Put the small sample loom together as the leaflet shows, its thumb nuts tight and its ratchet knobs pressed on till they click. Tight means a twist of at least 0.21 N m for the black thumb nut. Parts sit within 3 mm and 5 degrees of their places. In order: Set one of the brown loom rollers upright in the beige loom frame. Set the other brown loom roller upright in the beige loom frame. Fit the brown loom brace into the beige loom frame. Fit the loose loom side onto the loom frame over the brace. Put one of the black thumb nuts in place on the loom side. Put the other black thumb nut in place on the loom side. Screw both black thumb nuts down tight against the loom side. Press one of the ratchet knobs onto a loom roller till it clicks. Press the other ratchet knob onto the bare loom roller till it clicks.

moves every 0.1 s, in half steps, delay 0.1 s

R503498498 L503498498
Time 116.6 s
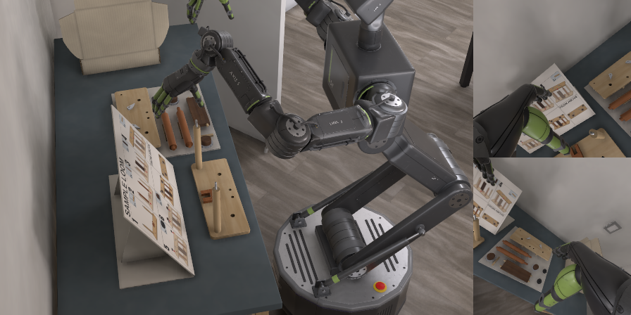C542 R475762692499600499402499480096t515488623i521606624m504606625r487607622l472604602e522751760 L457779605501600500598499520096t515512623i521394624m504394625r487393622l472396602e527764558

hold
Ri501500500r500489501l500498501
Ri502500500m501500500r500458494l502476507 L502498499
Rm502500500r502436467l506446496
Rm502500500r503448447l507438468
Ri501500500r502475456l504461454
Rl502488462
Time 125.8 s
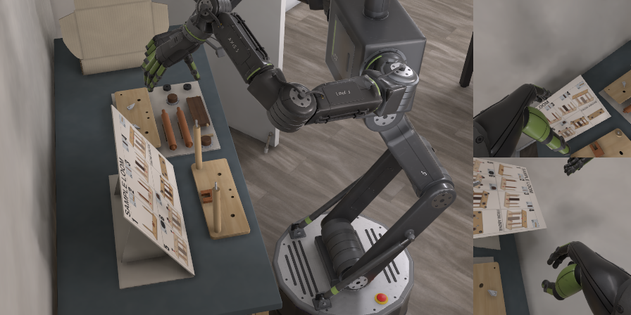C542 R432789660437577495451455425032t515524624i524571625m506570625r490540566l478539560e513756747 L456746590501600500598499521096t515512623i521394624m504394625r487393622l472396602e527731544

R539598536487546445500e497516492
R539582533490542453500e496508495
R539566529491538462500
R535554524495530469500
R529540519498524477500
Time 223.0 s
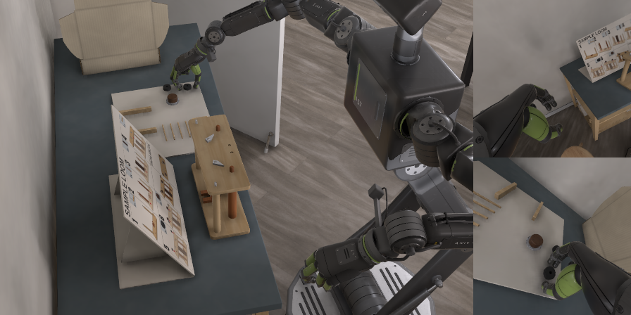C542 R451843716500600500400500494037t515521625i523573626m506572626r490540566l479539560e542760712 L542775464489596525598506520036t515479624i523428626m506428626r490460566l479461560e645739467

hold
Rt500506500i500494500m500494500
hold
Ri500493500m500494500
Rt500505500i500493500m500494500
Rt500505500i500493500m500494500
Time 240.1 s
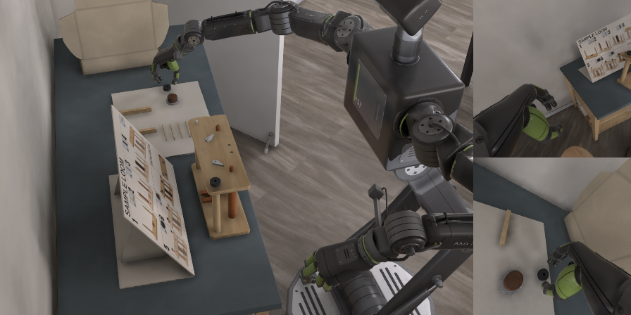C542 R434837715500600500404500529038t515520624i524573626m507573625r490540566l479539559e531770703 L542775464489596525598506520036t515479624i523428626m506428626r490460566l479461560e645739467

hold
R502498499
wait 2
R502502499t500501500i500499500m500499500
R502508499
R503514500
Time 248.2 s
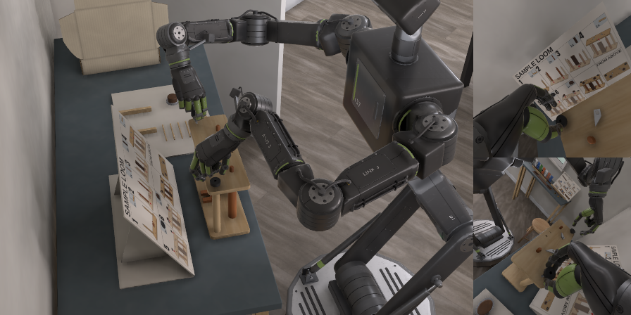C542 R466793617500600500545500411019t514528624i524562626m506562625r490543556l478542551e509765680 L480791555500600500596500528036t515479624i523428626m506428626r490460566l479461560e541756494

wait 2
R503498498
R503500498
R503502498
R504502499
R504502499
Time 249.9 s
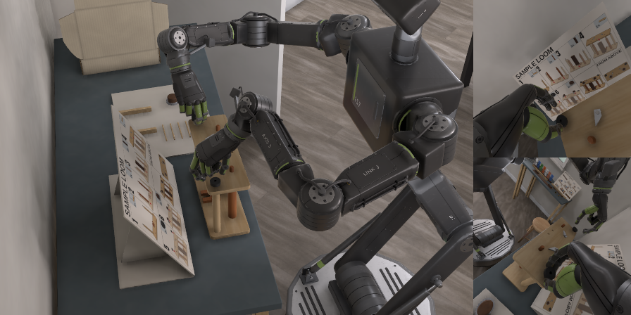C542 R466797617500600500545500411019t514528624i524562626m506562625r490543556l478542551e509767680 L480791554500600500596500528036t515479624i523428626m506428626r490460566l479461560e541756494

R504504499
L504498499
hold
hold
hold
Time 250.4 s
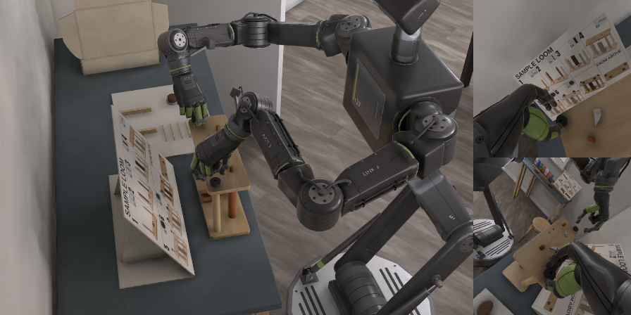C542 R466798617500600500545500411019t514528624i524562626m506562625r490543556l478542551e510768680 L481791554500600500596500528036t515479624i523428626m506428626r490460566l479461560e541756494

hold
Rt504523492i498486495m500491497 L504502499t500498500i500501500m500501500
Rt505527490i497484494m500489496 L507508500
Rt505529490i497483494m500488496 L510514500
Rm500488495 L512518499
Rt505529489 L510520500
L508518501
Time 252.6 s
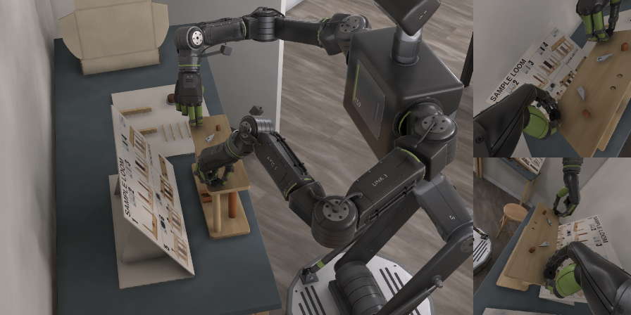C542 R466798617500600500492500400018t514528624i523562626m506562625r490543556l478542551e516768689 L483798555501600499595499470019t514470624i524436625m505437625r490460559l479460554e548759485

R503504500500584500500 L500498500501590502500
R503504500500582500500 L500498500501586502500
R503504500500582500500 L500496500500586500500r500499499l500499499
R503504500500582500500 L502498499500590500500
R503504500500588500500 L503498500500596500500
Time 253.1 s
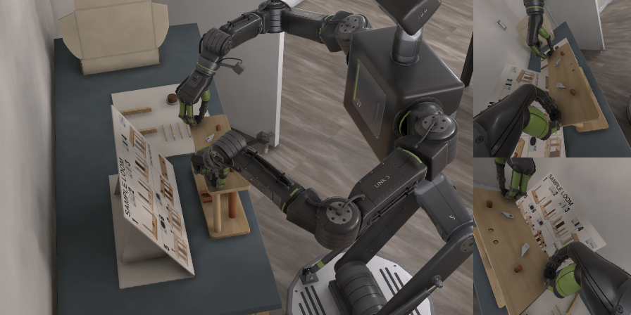C542 R466798617500600500424500435018t514529624i523562626m507562625r490543556l478542551e523765697 L483798555500600499542499409019t516470624i523436625m505438624r490459557l478459552e549759484

R501504502502592499500 L503496500500598500500m500510496r499499499
R501504502502594499500 L503496500498600501500
R504504502503576500500t503516496i499490497m500494498 L503496500498582501500t501485496i499509498m500506498r500499500e454470572
R503504500503540500500t500502500i500499500m500499500 L503496500500544500500t500499500i500501500m500501500r501500500
Rt500498500i500502500m500502500 Lt500502500i500498500m500498500
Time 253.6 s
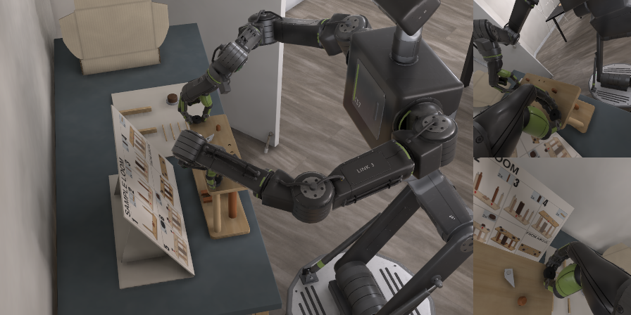C542 R466798617499600500400499504019t514528624i524562626m507562625r490543556l478542551e516770688 L482798555500600500462500408019t517471624i523435626m505437625r490458556l478458551e537758501

Rt500497500i499504500m500504500 Lt499504500i500496500m500496500r500501500
R503504500500500500500t500495500i500508500m500508500r500499502l500499501 Lt499504499i500495499m500495499
Rt501495500i500508499r500498504 Li500497500
R503498500t501499500i500508500r500496505l500498505 Lt499502500m500498500r500501502l500501502
Ri500504500r500498506l501499504 Lm501498501r500501504l501502503
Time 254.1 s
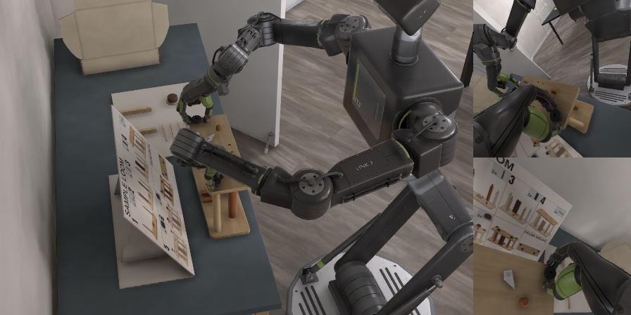C542 R466799617500600500400500506033t515522624i524571625m507569625r490541559l478540553e515770687 L483798555500600500460500408030t516476624i523430626m505432624r490459557l478459552e536757503

Ri500499500r500500504 Ll501502505
R502498499500480500500m499502500r500501503l501499503 L503500498500482500500r500500506l500501504
R503496498500440500500r500500502 L503500498500444500500r500500505
R503496498500410500500i500499500r500500502l500499502e537474553 L505498496501414502500i501500500r500500504l500500502
R504494499498400501500r500500502l500500502 L506498498501406502500
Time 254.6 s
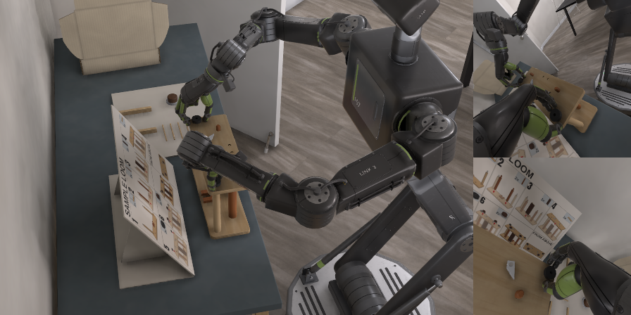C542 R466799617500600501405501468032t515523624i524570625m506571625r490540565l479539558e520767694 L482798555500600499496499400031t516477624i523430626m506431625r490460564l478461557e542759493

R503492498497400500500 L506498498501408502500t499500500r500500502l500500502
R503494498497402500500m501499500 L503498498503410500500l500500502e535484454
R500494497496406501500 L503498498503412500500
R499494498497408502500 L504500499503416500500l501500501e516488481
R500494497498408501500 L506500501502416499500e504524499
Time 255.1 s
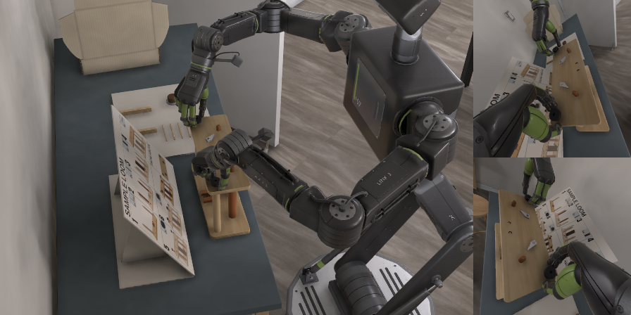C542 R466798617501600500459500409032t515523624i524570625m507570625r490540566l479539559e522765697 L483798554500600499566500425031t515477624i524430626m506431625r490460566l478461559e550756482

R503494498500404500500 L504498499500412500500e492532513
R503494498498402501500 L502498499501408502500
R503494498498432501500 L502498499501436502500
R503496498500472500500
R504498499
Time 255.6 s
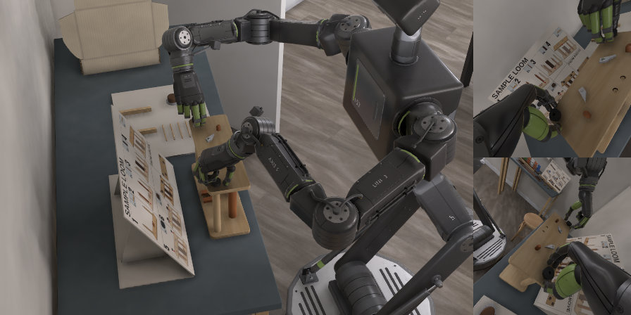C542 R466797617500600499532499405032t515523624i524570625m507570625r490540566l479539559e512767684 L483798555499600500599501484031t515477624i524430626m506431625r490460566l479461560e548760485

hold
L503498498
hold
hold
hold
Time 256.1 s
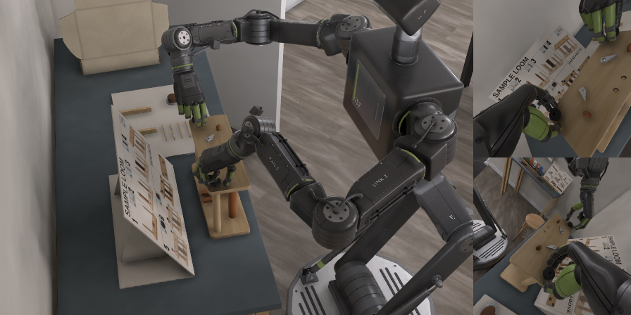C542 R466797617501600500533500406032t515523624i524570625m507570625r490540566l479539559e511767683 L483798554500600500599500484031t515477624i524430626m506431625r490460566l479461560e548760485

hold
L501496502
R503498500t500505500i500495500m500495500 L501494504t500495500i500506500m500505500
Rm500491500
Rt500505500i500495500m500496500 Li500507500m500505500
Rt500504500i500495500m500498500 Lt500496500i500505500m500505500
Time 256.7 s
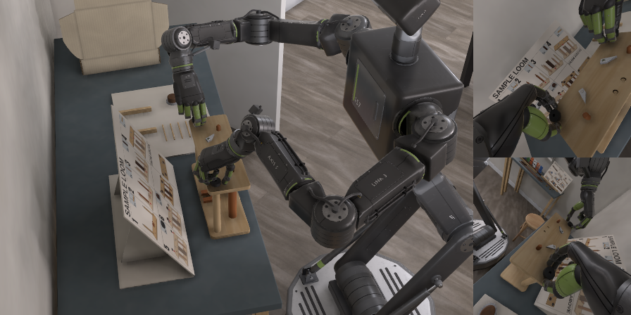C542 R466797617501600500533500406025t515527624i524567625m507566625r490540566l479539559e511767683 L483798555500600500599500484024t515474624i524435626m506434625r490460566l479461560e548759486

Rt500504499i500498499m499497499 Lt500495499i499504499m500503499r500500499
Rt501514496i499494498m499492497r500500498l500501498 Lt501484495i498508497m500507497r500500497l500500498
Rt502520493i499491497m499489496r500500497l501500497 Lt503474490i497513495m499512494
Rl501501497 Lt503473490i498514495r500500497l500500497
R502496499500508500500m500489496r500500497l501501497 L503498498500506500500t502473490i498515495m499514494r500500497
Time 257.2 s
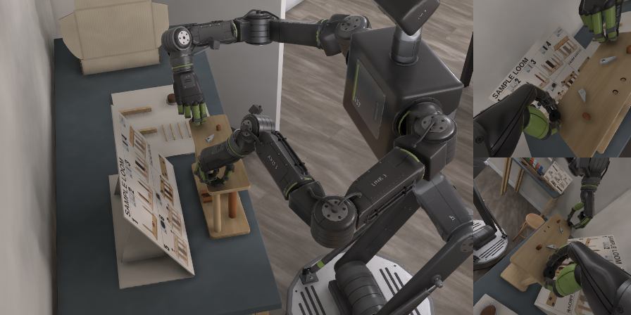C542 R466797617501600500533500406019t515530624i524563625m506564625r490540564l479539557e511767683 L483798555500600500599500484019t516470624i523438625m506436625r491460564l479461558e548760486

R503498498501544502500t501518494r500500497 L503498498500540500500t501481494i499511496m500510496l501499498
R504498499501582502500l500500498 L503498498499576498500t500482494r499500497l501499498
R504498499500596500500r500500497l500500498 L505498496500590500500t501480493r499500497l501499498e514496485
R504498499500596500500t502523492i498490497m499487495l500500498 L505498496501588502500t501476491i497513496m500512495l500500498
R504498499500594500500t503525491i498489496m499486494r500501497l500501498 L504498495501586502500t502473490i497514495m500514494r500499497l500500498
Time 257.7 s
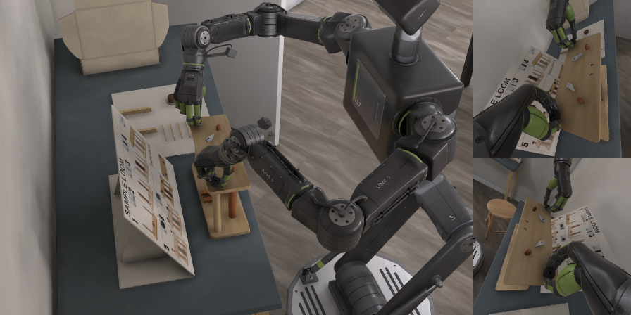C542 R466797617500600500474500403019t515530624i524563625m507564625r490540560l479540554e519766693 L483798555500600499576499435018t515471624i525438625m506436625r490460560l479459554e550759482

R504498499500594500500t503527490i497488496m499485494l500501498 L502498496500588500500l500500498
R504498499502596499500r500501498e499514496 L502498496500590500500m499514494r500499498l500500498
R504498499502598499500l500501499 L502498496500592500500r500499498l500499498
R502498499500600500500 L502500496500592500500
R502498499503604500500r499501499e455514443 L502500496499596498500e447480577
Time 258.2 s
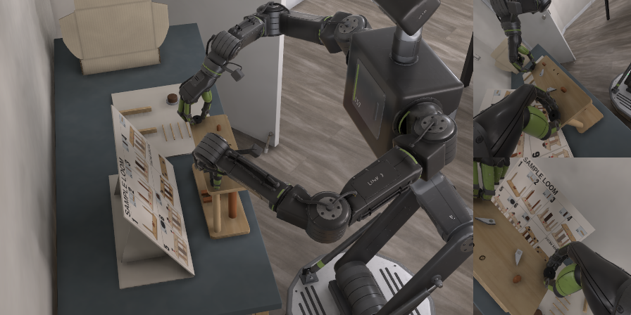C542 R467797617500600500408500460018t515530624i523563625m506564625r490541557l478542551e521767696 L483798555500600500502500400018t515470624i524438625m506436625r490458557l478459551e544761490

R502498499503582500500t502514496i499494498m500492497r500501500 L502498496499576498500t501486496i499507498m500507497
R502498499500540500500t499500500i500499500m500500501r500500501 L503498498500536500500t501500500i500499500m500501500r500500501l500501501
Rt500498500i500502500m500502500r500499500 Lt500502500i500498500m500498500e493490508
Rt500497500i500505500m500505500 Lt500504500i500496500m500496500
Rt500497500i500505500m500505500 Lt500505500i500493500m500495500r500501502l500500502
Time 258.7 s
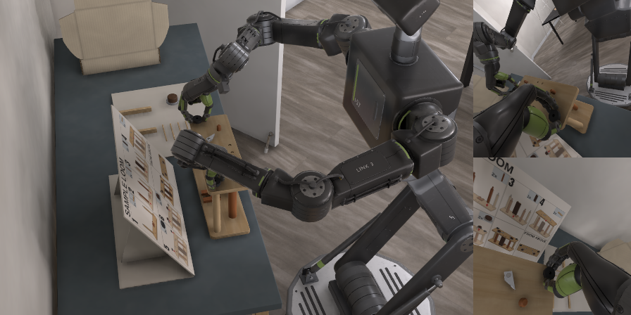C542 R466797617500600499400500506023t515527624i523564625m506565626r490541557l478542551e515769687 L483798554500600500460500408022t515473624i524436625m506434625r490458557l478459552e537757502

R502498499 Lm500495500r500500504
Rt500498500m500502500r500500503l500498502 Lt500502500i499497500m500498500r500501503l501501505
Ri500501500r500499504l500499503 Ll501500503
Ri500501500l500499503 Lr500501505l500500503
R503498498501476502500r500499505l501498503 L502498499500480500500l500500502
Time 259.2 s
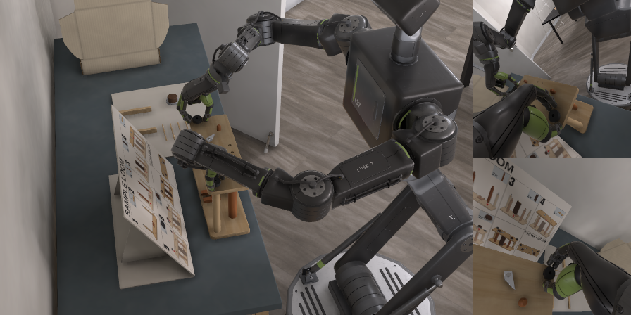C542 R466797617500600499400500506030t514524624i523569625m506570626r490540560l478540553e515769687 L483798554500600500461500408032t515477624i524430625m506430625r490459561l479460556e537757501

R503498498500434500500r500500504l501499505 L502498499500440500500
R504496499500406500500r500500504 L504498499500414500500r500500502
R504494502498400501500r500500502 L506496501501408502500l500500501
R503496500498402501500r500500502l500500502 L503496500501408502500e541492445
R500496500497404500500 L502498499503410500500
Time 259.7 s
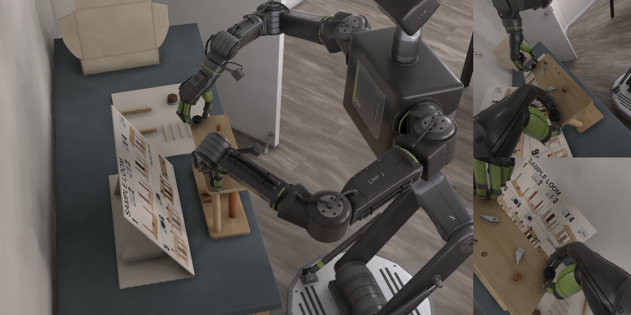C542 R467798617500600501420501441031t515524624i523569625m506570625r490540565l479539559e521766696 L483798555500600499523499403031t515477624i523430625m506430625r490460566l478460558e545759489

R499496498497406500500 L500498500503414500500
R500496497497406500500 L503500500503414500500l501501501e512496486
R502496499498408501500 L504498502500416500500e503522500
R502496499498404501500 L503496500500412500500e487528520
R502496499498404501500t500504500i500496500m500495500 L500496500500410500500t500496500i500505500m500505500
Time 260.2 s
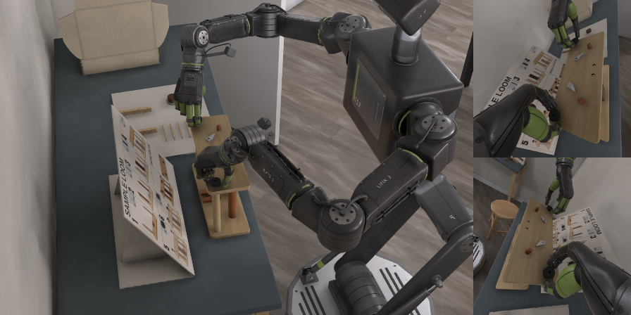C542 R466797617500600500495500400031t515524624i523569625m506570625r490540566l479539560e518767692 L483798555500600499587499450031t515477624i523430625m506430625r490460566l479461560e551758482

R503498498498436501500t500505500 L499496498501440502500t500490500
R503498498500476500500i500496500m500495500 Lt500496500i500505500m500505500
Rt500504500i500496500m500494500 L504498499499496498500t500501500i500505500m500505500
Rt501503499i500499500m500498499 Lt500499500i500502500m500501500
Rt502514496i499494498m500494497r500500498l500500498 L503500500500500500500t501490498i499505499m500505498r500500499l500500499
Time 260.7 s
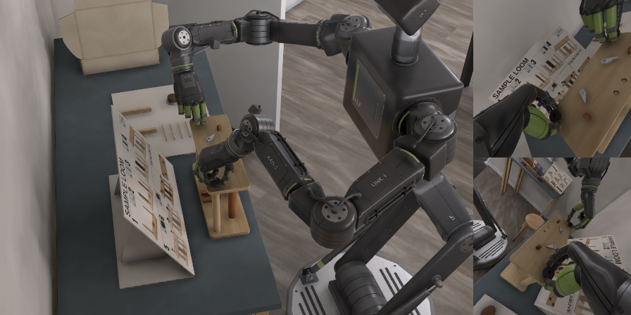C542 R466797617501600499533499406022t514528625i524565625m506564626r490540566l479539560e512767683 L482798555500600500599500484023t515473624i524436626m506435626r490460566l479461560e547760486

Rt503524492i498489497m500490495r500500497 Lt502478494i499509497m500509496r500500497l500500497
Rt503527490i498487496m500488495l501500497 Lt503471489i498513495m499513494
R504498499500504500500t503527490i498486496m499488495r500500497l501501497 L503498498500504500500r500500497
R503498498501538502500t504527490m499488495r500500497 L503498498500536500500t503472489i498513495m499514494r500500497l501499498
R503498498501580502500r500500497l500500498 L503500498500574500500t503473490l501499498
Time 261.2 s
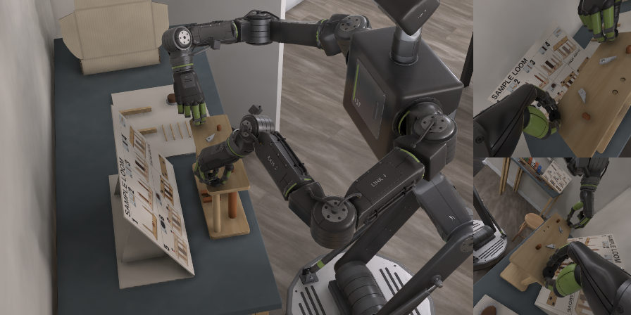C542 R466797617501600500528500404018t514530624i523564625m506562624r490540562l479540556e512767684 L483798555500600500598500479018t515470624i523438625m505436625r490460563l479461557e548760486

R504498499500596500500r500500497l500500498 L505500496500588500500r500500497l501499498
R504498499500596500500e539484549 L503498498500588500500r500500497l500500498
R503498498500594500500r500501497l500501498 L502500496500586500500
R505500496500592500500 L502500496501586502500r500499498l500500498
R505500496500594500500l500501498e502512499 L502498496501588502500
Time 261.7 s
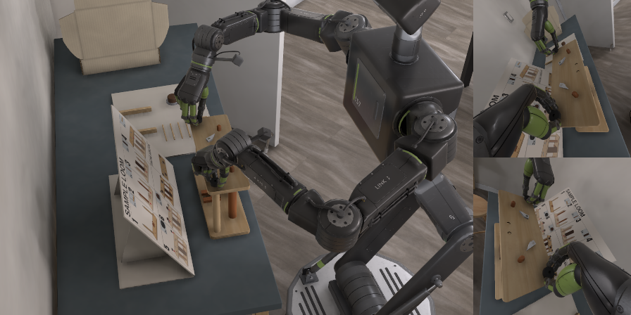C542 R466797617500600500444500417018t514530624i523564625m506562625r490540558l479540553e522765697 L483798555500600499552499415018t517470624i524438625m505436625r491460559l479460553e550761483

R503498498502598499500r499501498l500501498 L502500496500590500500t500473490r499499498l500499498
R502498496502600499500 L503500498500592500500
R502500496503602500500 L502500496498594501500
R502498496501584502500t503516496i499493498m500494498e457514439 L503498498498578501500t500485495i499507498m500508497
R502498496501546502500t500502500i500499500m500499500r500500501l500500501 L502498499500542500500t500499500i500501500m500501500r500500501l500500501
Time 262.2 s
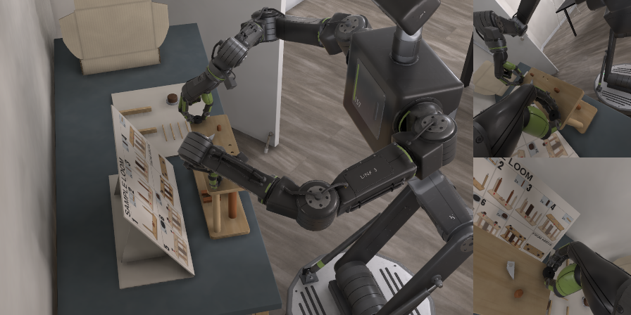C542 R467797617500600499400500500018t513530624i523564625m506562625r490541556l478542551e516769688 L483798554500600500465500406018t516470624i524438625m505436625r490459557l478459551e537760501

Rt500498500i500502500m500502500 Lt500502500i500498500m500498500
Rt501497500i500504500m500504500 L503500498498502501500t500503500i500496500m500496500
Rt502495500i500506500m500506500r500500502l500499501 L503500498t499505500i500494500m500494500r500500502l500501501
R502498499502500499500t503495500i500506500m500506500r501498503l500500501 Lt499505500i500494500m500494500l501501504
Rt502497500i500502500r500499506l501498503 Lt499503500i500496500m501498500r500499504l500501503
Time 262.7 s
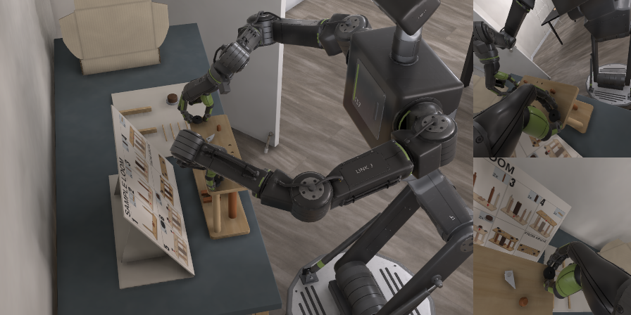C542 R467797617499600499400499506028t514525624i523569625m506568625r490541558l478541552e515770687 L483798554500600500460500408028t516475624i524433625m505431625r490459558l478460553e536759503

Rt501500500m501501500l501499503 Lr500500504
R503498500i501499500r500500503l501497504 Ll500500502
Rr500500502l501498503 Lr500500502
Rr500500502l501499503 Lr500500502
Rr500500502 Lt499499500r500500502l501500502
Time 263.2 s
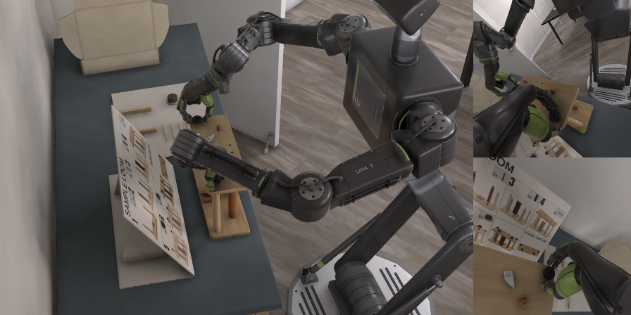C542 R466797617500600500400500506031t515524624i524570625m507570625r490540565l479538558e514770686 L483798554500600500460500408032t516477624i524430625m506430625r490459564l478460557e536759503

Rr500500502 Lr500500502
R503498500l500501501 Lr500500502
Ll500500501
hold
R503498498500494500500 L504498499500494500500
R503498498500460500500 L504498499500462500500
R503498498500422500500 L503498498500426500500e538510434
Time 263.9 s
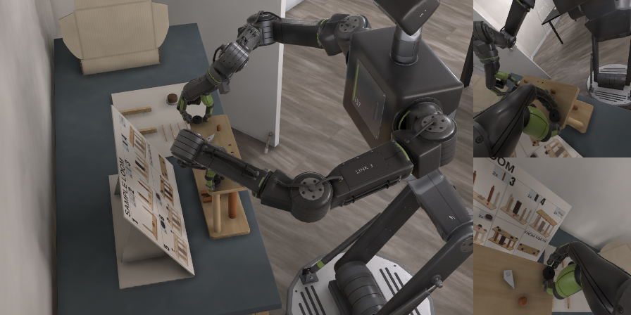C542 R466798617500600500400500504031t515524624i524570625m507570625r490540566l479539559e515769687 L483798555500600500462500408031t515476624i524430625m506430625r490459566l478460559e537760503

R504496499498402501500 L504496499501410502500
R503494500498398501500 L504496499501408502500
R503494500498402501500 L503496500503410500500
R500496500497404500500 L503498500503412500500
R499498498497406500500 L503498500501412502500e521498477
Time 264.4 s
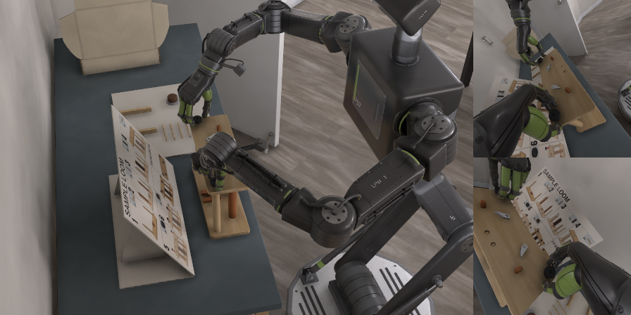C542 R467798617500600501437501422031t515524624i524570625m507570625r490540566l479539559e522766697 L483798554500600499546499411031t515476624i524430625m506430625r490459566l478460559e549761484

R499496498497406500500 L503498500501412502500e510508493
R502496499498404501500 L501496502503412500500
R503496498498398501500 L502498499502408499500
R503496498498416501500t500505500i500495500m500495500 L502496499500422500500t500495500i500505500m500504500
R503498498498456501500 L500496500500458500500
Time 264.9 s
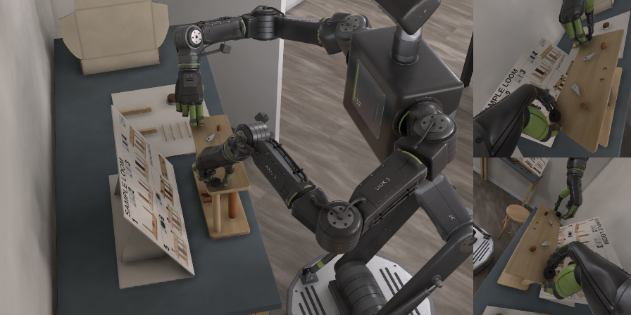C542 R467797617501600500514500401031t515524624i524570625m507570625r490540566l479539559e515767688 L483798555500600500594500466031t515476624i524430625m506430625r490459566l478460559e549762484

Rt500505500i500495500m500495500 L502498499500488500500m500504500
Rt500505500i500495500 Lt500501500i500505500m500504500
Rt500504499i499498499 Li500505500m500505500
R502498499t502515495i499494498m499493497r500501498l500500498 Lt500496499i499501499m500502499
Rt503525491i498489496m499488495r500500497 Lt501484496i499505498m500506497r500500498l500500499
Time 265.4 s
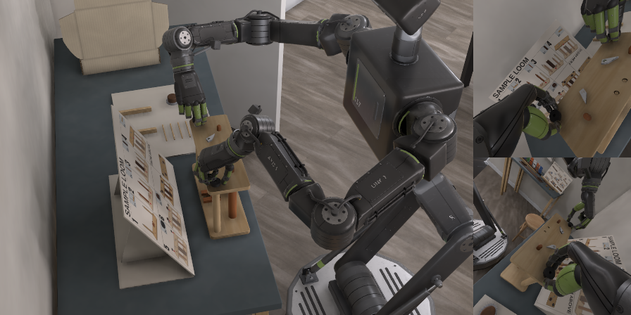C542 R467797617500600499533499406022t515528625i524564626m507566626r490540566l479539559e512768684 L482798555500600500599500484023t515474625i524436626m506435626r490459566l478460559e548762486

Rt503527490i498487496m499486494l501500497 Lt502474491i498510496m499510495r500500497l501500497
R503496498501520502500i498486496m500486494r500500497 L504498499500518500500t503472490i498512496m499512495
R503498498503560500500t503526490r500500497l501501498 L504498499500556500500i498513496m499513495r500500497
R504498499502590499500r500500497l500500498 L503498498500584500500r500500497l500500498
R504498499500600500500i497488496r500500497l500500498e544484559 L503498498500592500500l500500498
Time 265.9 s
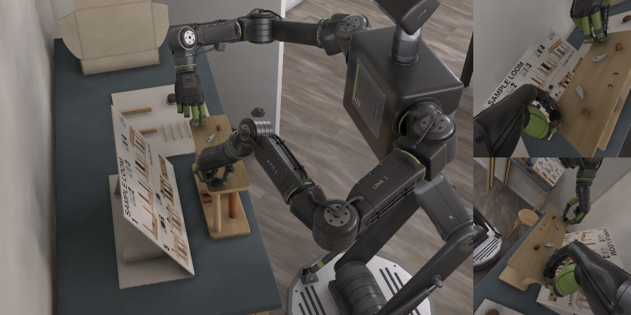C542 R466798617500600501513500401018t515530624i525563625m507564625r490540562l479540556e515768688 L483798555501600500594499466019t515470624i523437625m505436625r490459563l479460556e549762484

R504498499500598500500 L503498498501590502500r500500497l500500498
R504498499500596500500t505527490r500501497l500501498 L503498498501588502500l500499498
R504498499500596500500e509510506 L503498498500590500500
R503498500501596502500 L503500498498590501500t501475491r500499497l500499498
R502498499501598502500r499501498l500501498 L502500496498590501500
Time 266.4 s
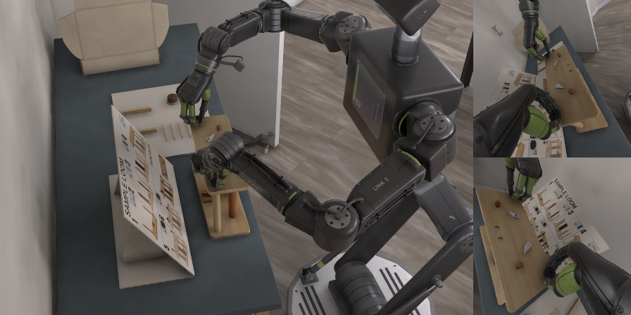C542 R467798617501600500428500430018t514530624i524563625m507565625r490541558l479540553e523765698 L483798555501600500536500407018t516470624i524437625m505436625r490459559l479460553e547763486

R502498499502602499500 L502498496500594500500
R502498499502596499500t503521493i498490497m499490496r500501499 L503498498500590500500t501481494i498510497m500510496l500499499
R502498499503562500500t501507498i499497499m500496499r500500501l500500501e467508455 L503498498500556500500t500493498i499503499m500504499r500500501l500499500
Rt500499500i500501500m500501500 L503498498498520501500t500501500i500499500m500499500l500500501
Rt500497500i500504500m500503500r500499501 Lt500503500i500497500m500497500
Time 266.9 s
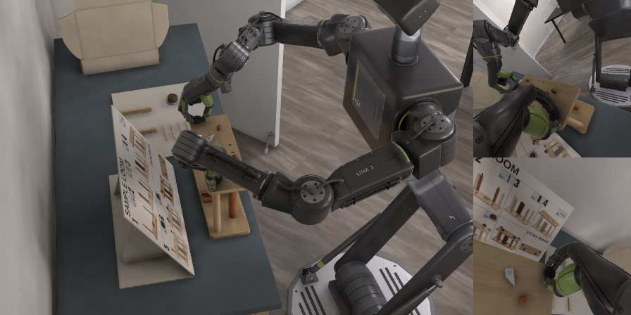C542 R467798617500600499400500504019t514530624i524563625m506564625r490541557l478541551e515770687 L483798554501600501462501408019t516470624i524437625m505436625r490459557l478458551e537760503

Rt500496500i500505500m500505500l501499501 Lt500504500i500496500m500495500
Rt500495500i499506500m500506500r500499504l501498503
R502498499500500500500t501496500m500503500l500499502 Lt500503500i500497500m500498500
Rt501498500r500499504l500499502 Lm501500500r500500502l501502503
Rm500499500l500500502 Lm501500500l500501503
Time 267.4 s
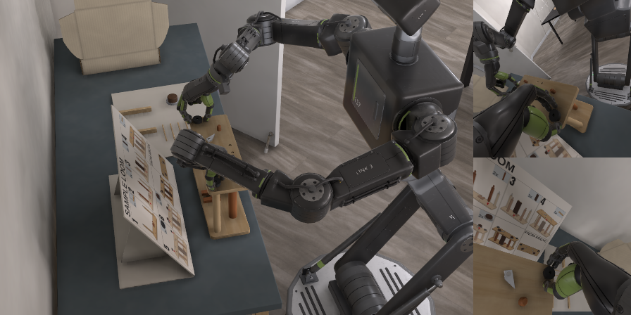C542 R467798617500600500400500506032t514524624i524570625m507571625r490540561l479540554e515770687 L483798554500600500460500408028t515475624i524432625m505430625r490459558l478459553e536760503

R504498499500494500500i500499500r500500502 L504498499500494500500i500499500r500501506l500500503
R504498499500456500500t500501500r500500502l500500502 L504498499500460500500l500500503e520504463
R503498498500418500500r500500502l500500502 L503498500501424502500r500501505l500500503
R504494499498402501500r500500502 L504498499501410502500l500500502
R504494499498400501500l500500502 L504496499503408500500l500500501
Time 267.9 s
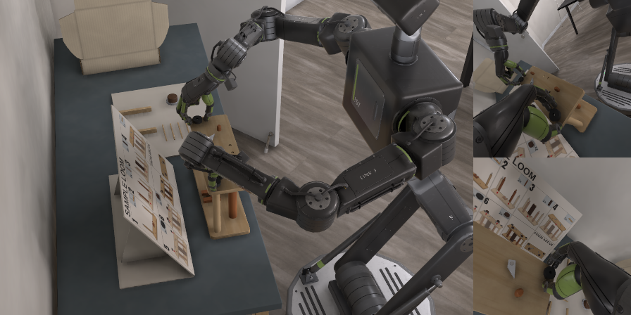C542 R467798617500600500403501474031t515524624i524569625m507570625r490539564l478539557e519768693 L483798554500600499489499401030t515476624i524431625m506430625r490460564l478460557e541761495

R502496499498402501500r500501501 L503498500503408500500l501501502
R499496498497406500500r500501501l501500501 L501498502501412502500
R499496498497406500500l501500501 L501498502501412502500
R500496497497404500500 L503498500503412500500e510510493
R502496499498402501500 L503498500502410499500
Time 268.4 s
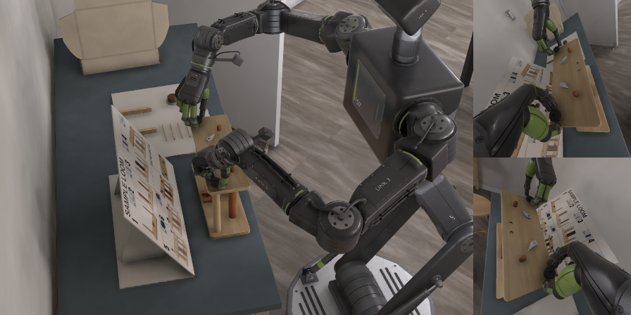C542 R467798617501600501470501405031t515524624i524569625m507570625r490540566l479539559e519766694 L483798555500600499573500432030t515476624i524430625m506430625r490460566l479461560e551763483

R502496499498400501500 L502498499500406500500
R502496499498422501500t500505500i500495500m500495500 L500496500501426502500t500496500i500504500m500505500
R503498498498462501500 L502496499501464502500
R504498499501490502500i500495500 Li500504500m500505500
Rt500499500i500495500m500495500 L504498499t500501500i500504500m500505500
